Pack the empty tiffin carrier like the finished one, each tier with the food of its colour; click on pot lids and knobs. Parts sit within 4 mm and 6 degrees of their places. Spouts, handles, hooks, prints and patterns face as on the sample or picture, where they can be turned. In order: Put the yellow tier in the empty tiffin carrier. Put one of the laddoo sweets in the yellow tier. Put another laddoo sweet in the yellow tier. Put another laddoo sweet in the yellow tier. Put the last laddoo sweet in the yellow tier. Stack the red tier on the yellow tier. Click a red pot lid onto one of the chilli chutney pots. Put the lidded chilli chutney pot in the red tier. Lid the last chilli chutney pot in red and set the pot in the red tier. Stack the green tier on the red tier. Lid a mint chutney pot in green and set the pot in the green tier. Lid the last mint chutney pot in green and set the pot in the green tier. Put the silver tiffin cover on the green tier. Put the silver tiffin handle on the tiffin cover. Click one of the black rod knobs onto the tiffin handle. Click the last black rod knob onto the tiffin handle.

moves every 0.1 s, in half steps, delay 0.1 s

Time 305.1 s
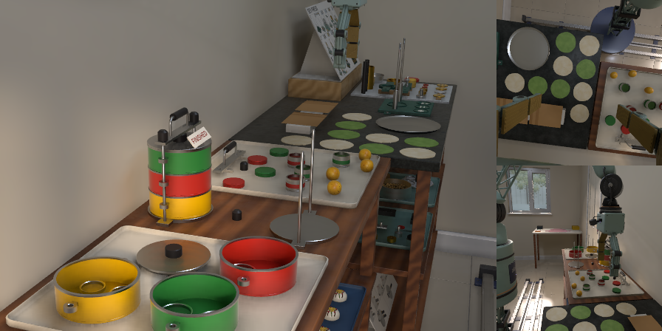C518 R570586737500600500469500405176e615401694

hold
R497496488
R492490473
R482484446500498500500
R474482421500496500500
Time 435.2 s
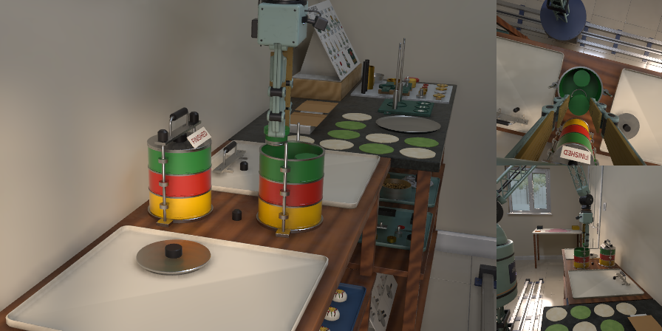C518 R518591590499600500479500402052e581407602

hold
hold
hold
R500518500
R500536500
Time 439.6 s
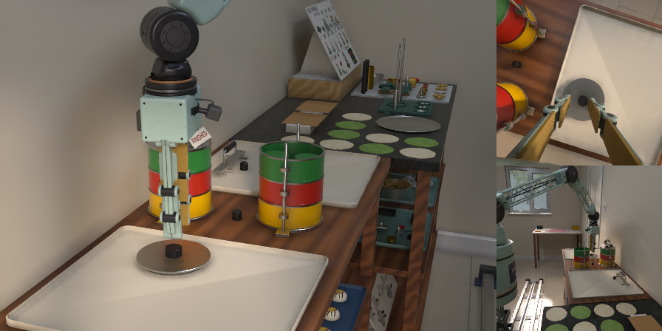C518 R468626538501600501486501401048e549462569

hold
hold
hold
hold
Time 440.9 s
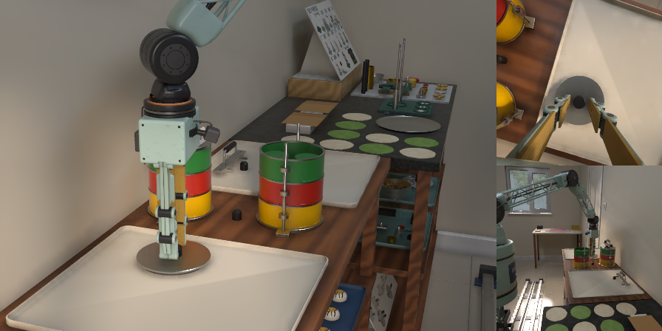C518 R468635536500600500486500401048e547468567

hold
R498498499500500500474
R500500500
hold
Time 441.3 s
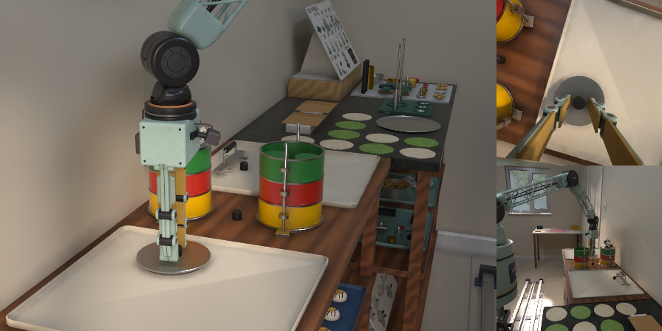C518 R468635536500600500486500401048e547468567

hold
hold
hold
hold
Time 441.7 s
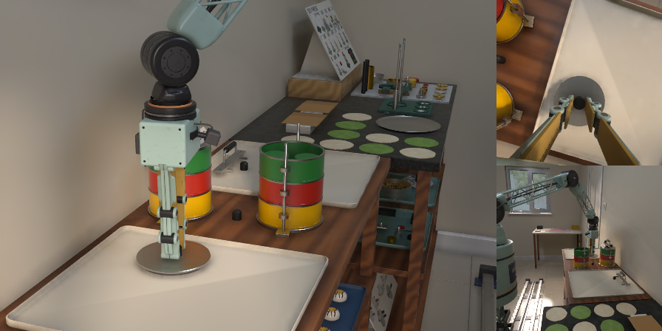C518 R468635536500600500486500401030e547468567

hold
R499480502
R501456503500500500490
R506422507500498500500
R512406512501496498500
R519394521501494498500
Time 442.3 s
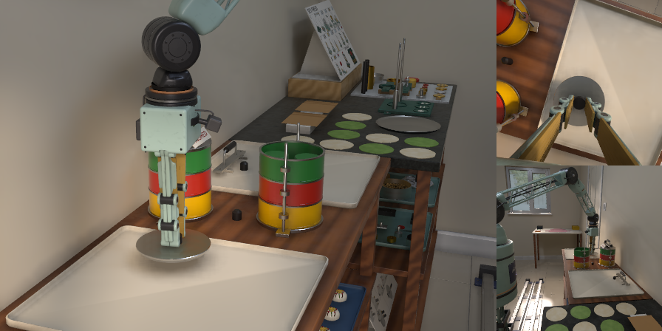C518 R468624537499600500487499401030e551457570

R526392531501494498500
R535396540501494498500
R543400547502494496500
R553412554502494495500
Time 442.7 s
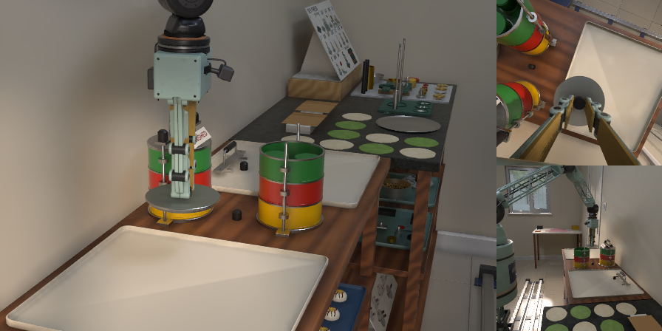C518 R475602544498600499491499400030e561437577

R558420561502494495500
R567432567502494496500
R574440570502494496500
R579454574502494495500
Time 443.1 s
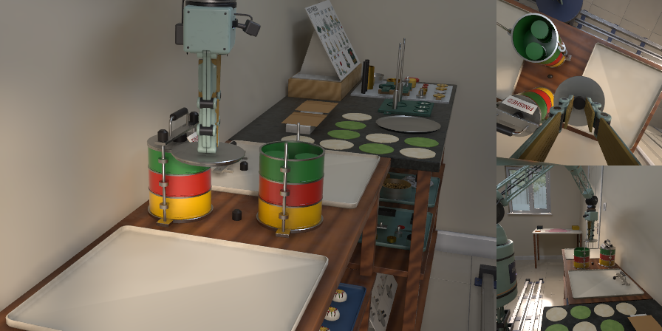C518 R485588555498600499495499400030e569423583

R582466576502494495500
R584480577502492495500
R589488576
R586500573502494495500
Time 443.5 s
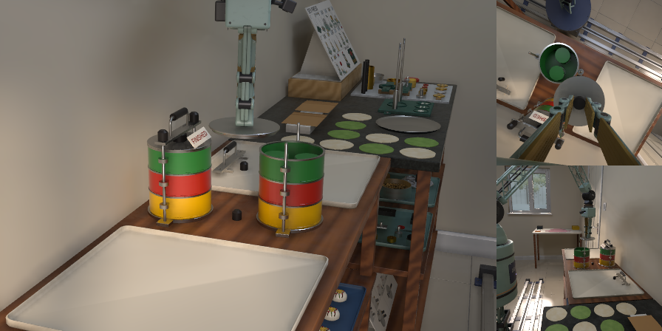C518 R504580572498600499500499400030e583406595

R578510565
R559518550
R538520532503498497500
R520514515
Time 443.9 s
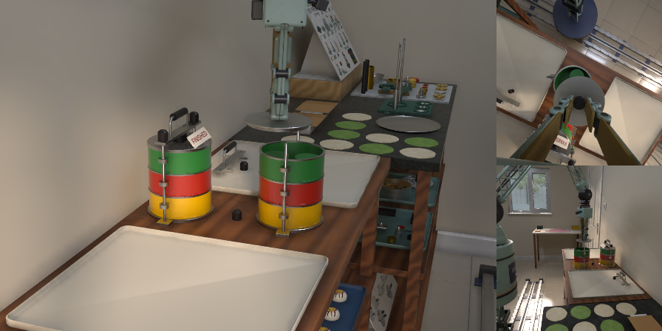C518 R518582583498600499502499400030e587402600

hold
hold
hold
hold
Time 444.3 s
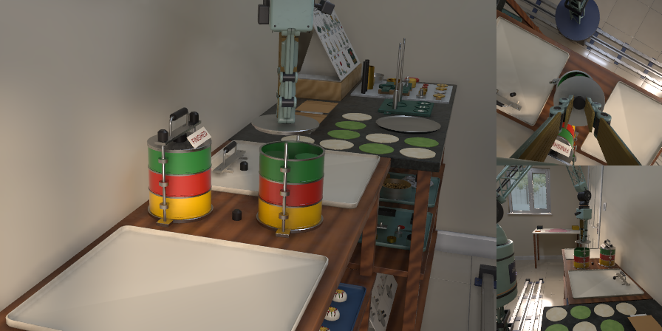C518 R520583585500600500503500400030e587402600

hold
hold
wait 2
R513502510
R522508519
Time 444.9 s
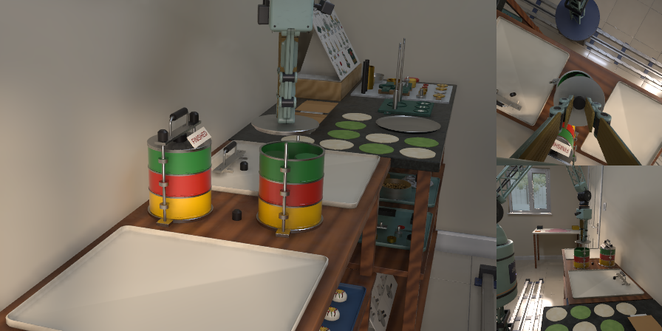C518 R520584585500600500503500400030e587402600

R522522519
R515538511
R507550505
R502548501501500498500
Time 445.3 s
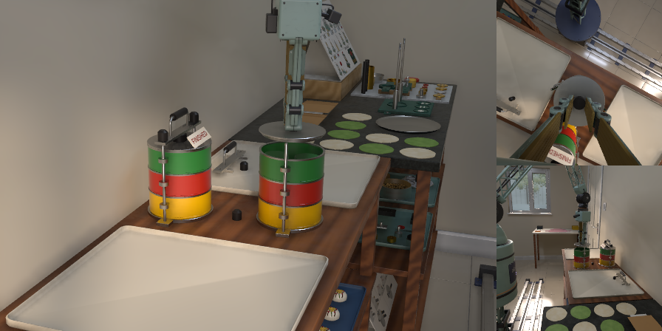C518 R524591589500600500503500400030e584405601

R500536500
R500524500
R500516500
R500514500
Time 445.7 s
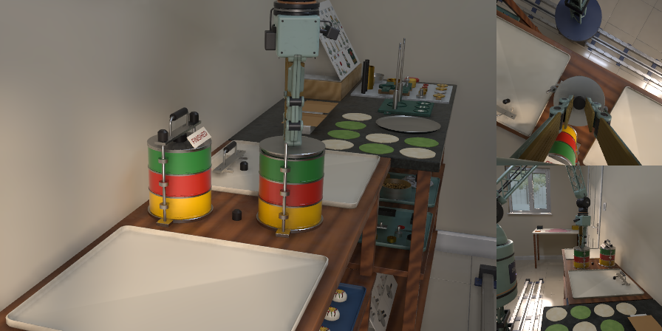C518 R524597589500600500503500400030e580408600

R500510500
hold
hold
hold
R500502500500500500512
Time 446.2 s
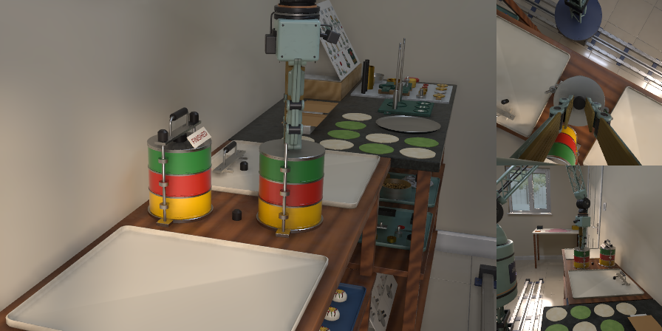C518 R524598589500600500503500400030e579409600

hold
hold
hold
hold
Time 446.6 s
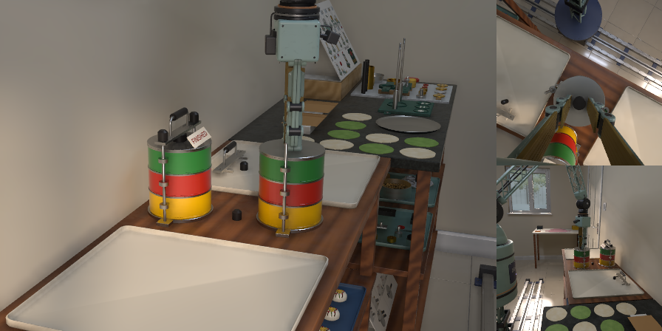C518 R524598589500600500503500400042e578410600

hold
R499482502
R497464507500498500500
R491454525500492500500
R484464546500486500500
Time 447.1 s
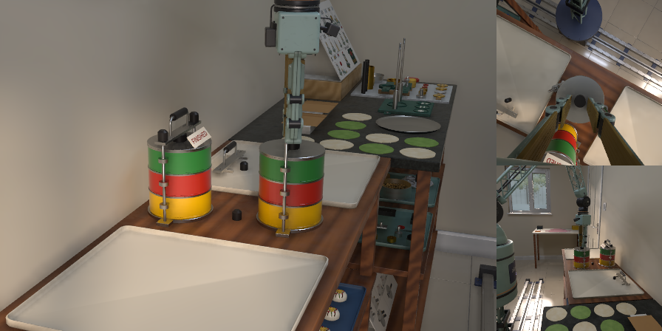C518 R524592591500600500506500400042e582406602

R475480567500478500500
R471496581500470500500
R467512588501466498500
R467520590501464498500
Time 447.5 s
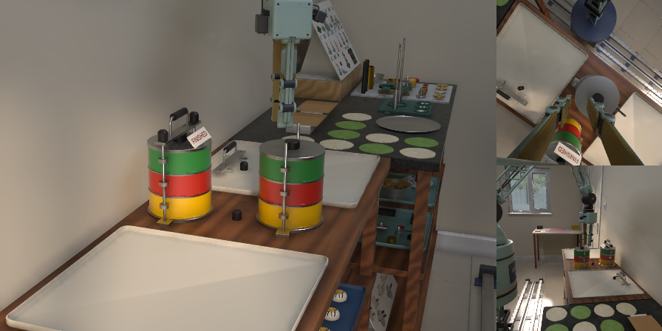C518 R518591607500600499526499403042e580406613

R467524590502464501500
R465528589503464503491
R466530586503464503500
R466530586504464502500
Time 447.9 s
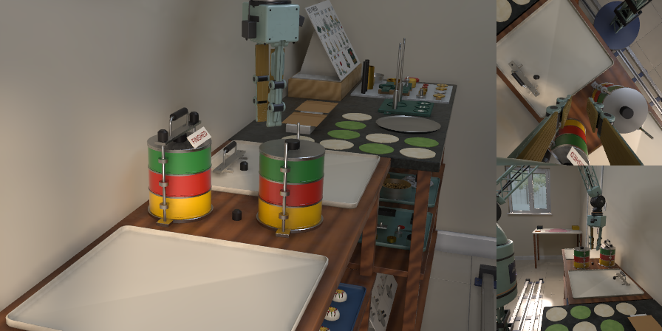C518 R512595623501600499547499412035e575410622

R468532587504464502500
R468534587504464502500
R466534586503464503500
R465534585503464503500
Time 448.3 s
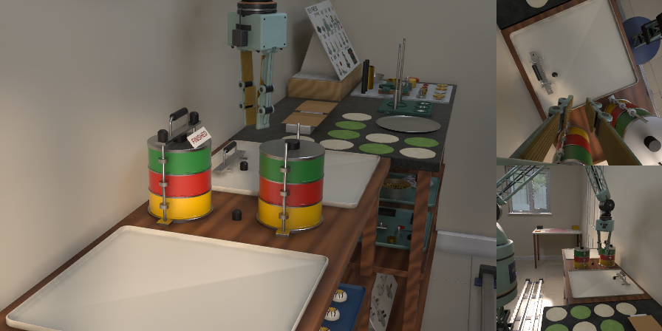C518 R505602641501600499569498427033e569417634

R466534586502464501500
R466534586504464502500
R466536586503464503500
R465534583503464503500
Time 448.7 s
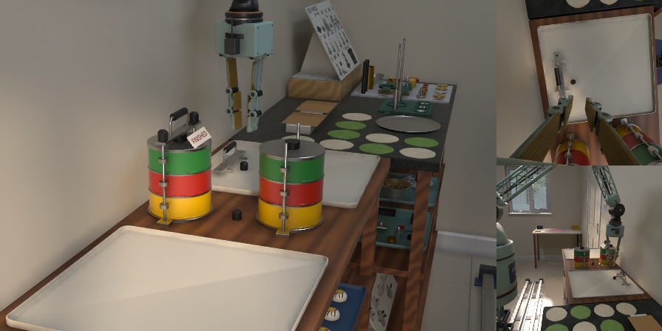C518 R497610661501600499587498451033e562428649

R465536583503468503500
R468536578503474503500
R476530559503484503500
R481524538
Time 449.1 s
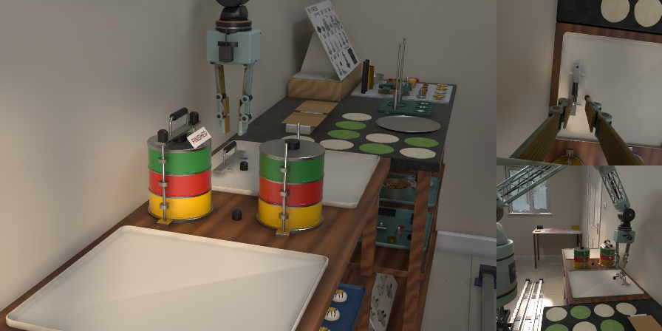C518 R491616676501600499595499468033e558435657

R490514517
hold
hold
hold
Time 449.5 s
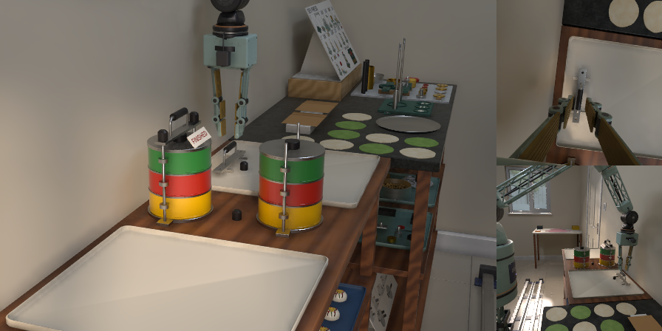C518 R489619679500600499595500469033e556439661

hold
hold
hold
R500510500
R500522500
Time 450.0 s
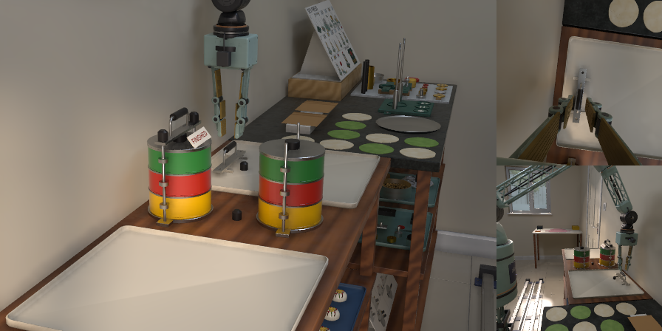C518 R489619679500600500595500469033e556439660

R500536500
R500538500
R500534500
R500526500
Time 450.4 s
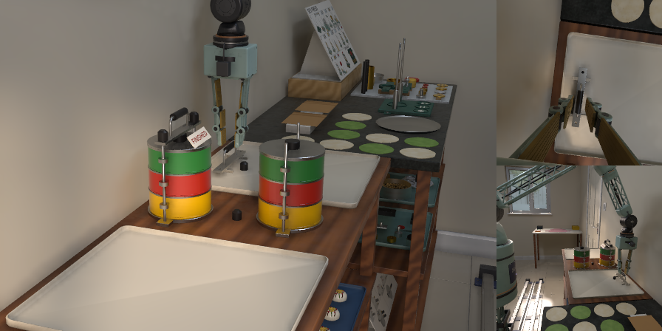C518 R489626679500600500595500469033e554443661

R500514500
hold
hold
R500500500500500500475
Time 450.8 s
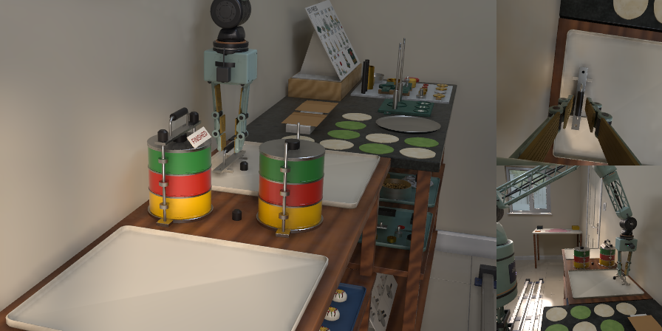C518 R489628679500600500595500469033e553446661

hold
hold
hold
hold
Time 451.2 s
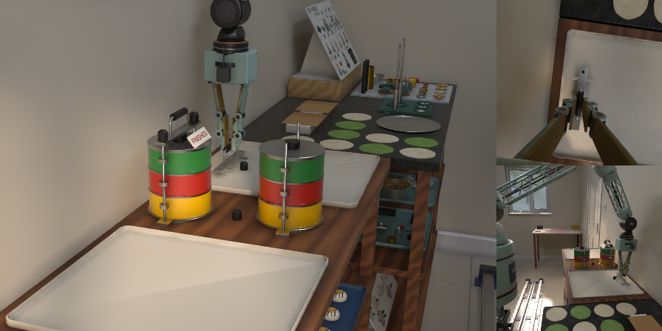C518 R489629679500600500595500469014e552446661

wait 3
R501484494
R503468484
R508448462500498500500
R514440443
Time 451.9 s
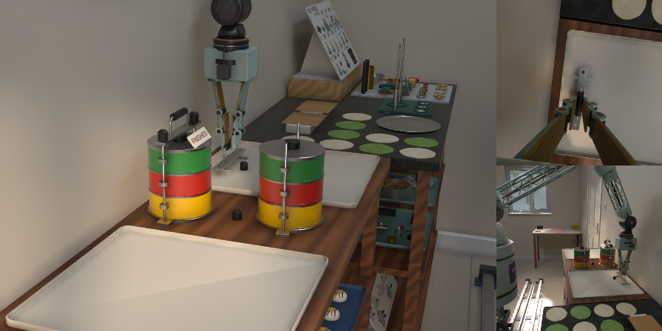C518 R490624677499600500595501469014e555441658

R520430426501496498500
R523428418
R525430415499496497500
R527432414497496497500
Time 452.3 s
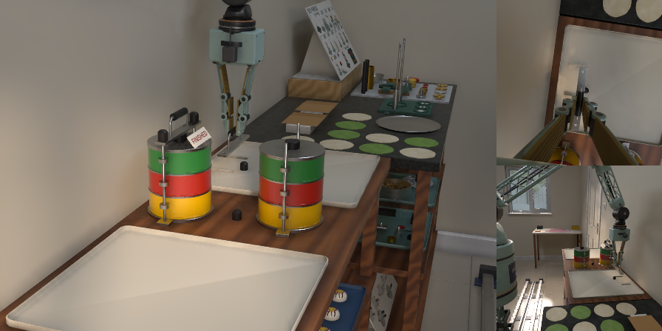C518 R494610661499600501596502471014e562427646

R529432414497496497500
R530434413497496497500
R533436412497496497500
R535438411497496497500
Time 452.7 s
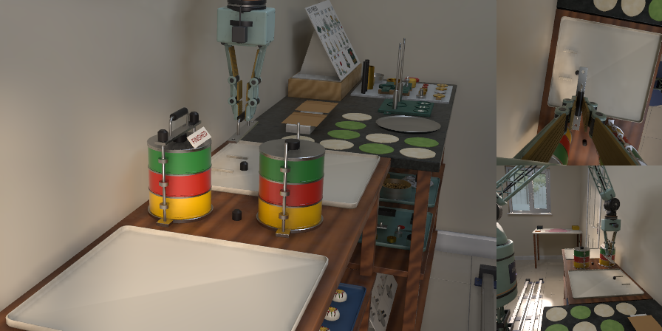C518 R500596643499600501596502474014e571415634

R538440410497496497500
R540442409497496497500
R544446410497496497500
R548452412497496497500
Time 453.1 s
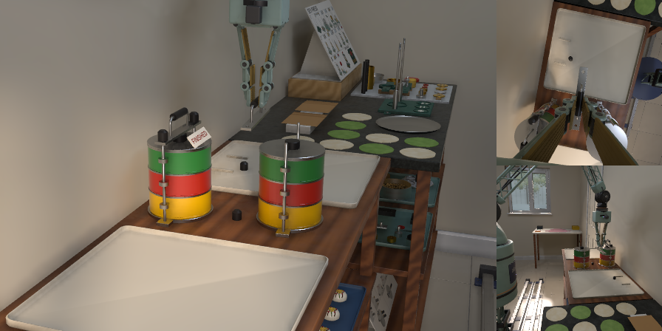C518 R508584625499600501597501476014e582404622

R549460414497496497500
R547468423
R540484443497498497500
R530496463
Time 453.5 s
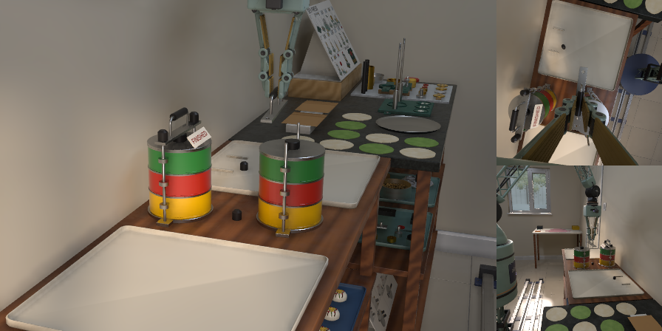C518 R518576608499600501598501478014e591397613

R514504482
hold
hold
hold
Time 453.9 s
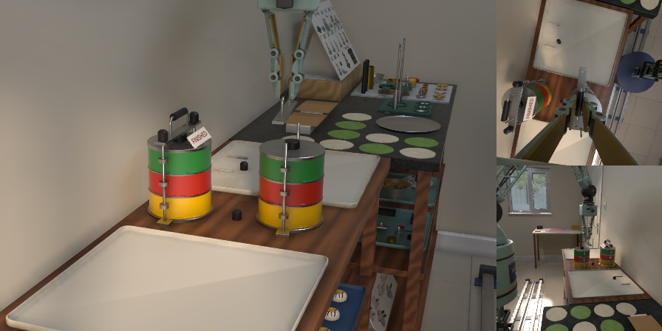C518 R521576604500600500598500479014e591397612

hold
hold
hold
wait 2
R503500484
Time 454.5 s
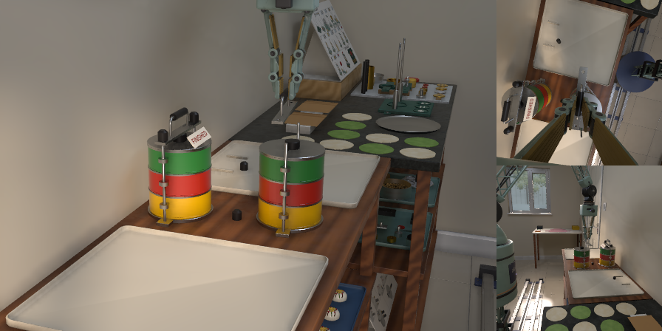C518 R521576604500600500598500479014e591397612

R508500466
R511502450502500501500
R513502447
R512504448
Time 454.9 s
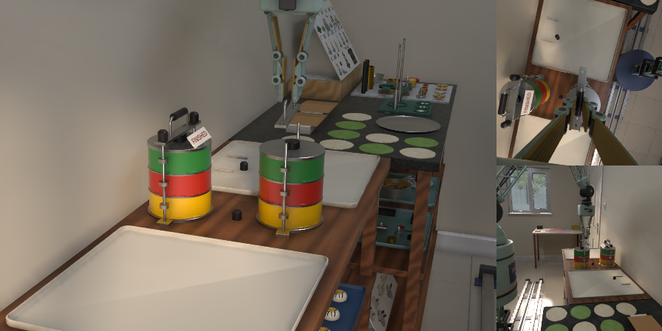C518 R523577595500600501598500479014e592397607

R510508457
R507516470
R502524486
R502526496
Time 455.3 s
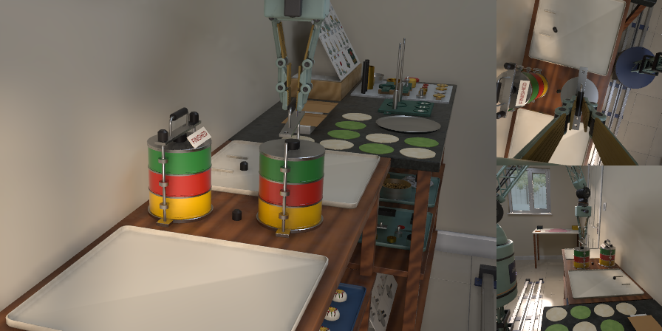C518 R524580589500600501598500479014e591399602

R500522500
R500518500
R500518500
R502518501
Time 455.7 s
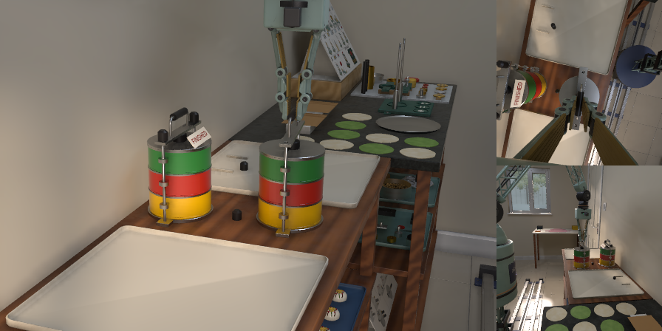C518 R524585589500600500598500479014e588401602

R502516501
R500510500
hold
hold
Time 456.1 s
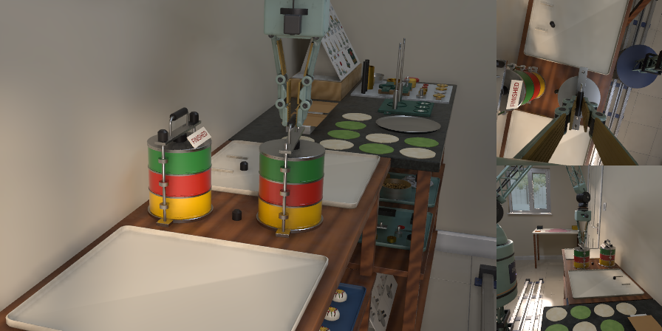C518 R524587589500600500598500479014e586403602

hold
R500500500500500500512
hold
hold
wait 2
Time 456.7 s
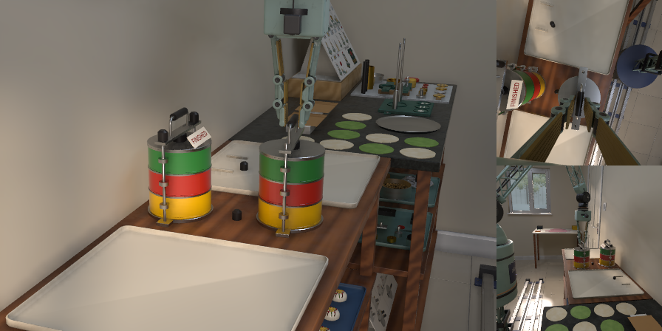C518 R524587589500600500598500479027e586403602

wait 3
R500482500
R499462502
R497452516
R491462535
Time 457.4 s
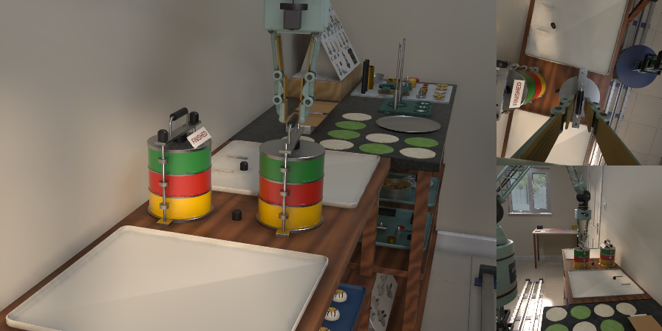C518 R524583589500600500598500479027e589400602

R482480564500502500500
R478496589500504500500
R473514602
R471528605500504500500
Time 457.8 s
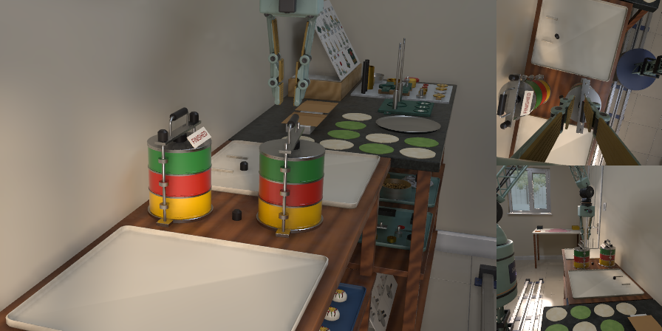C518 R521578604500600500597500477027e589399614

R470540603
R470546603502504501509
R470550598504504502500
R469556596504504502500
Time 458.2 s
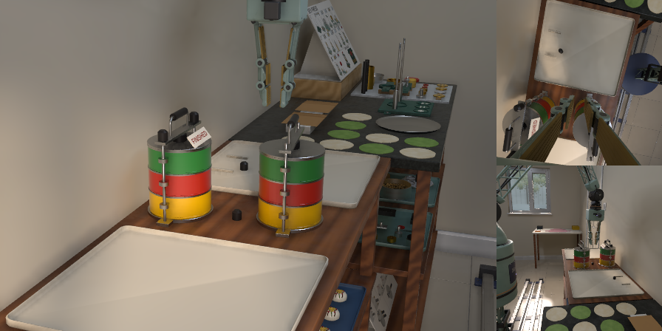C518 R515587625501600498597499475027e580406627

R470562592504504502500
R470564592504504502500
R470568587504504502500
R469572585
